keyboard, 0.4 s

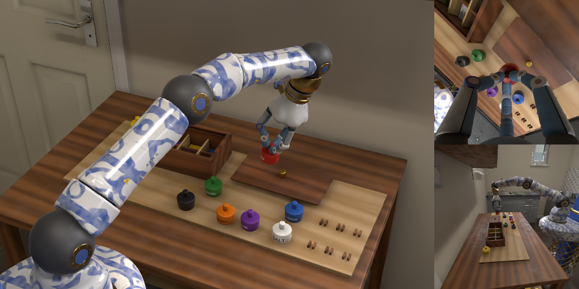R 110 907 1219, -33 94 7, 91 33 -23, 9, tips 0 -13 146, 12 6 147, -10 6 146. Base. Camera 1050, -1 60 80, 100 2 0

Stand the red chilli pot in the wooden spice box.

> a19 r2 w8 q17 x9
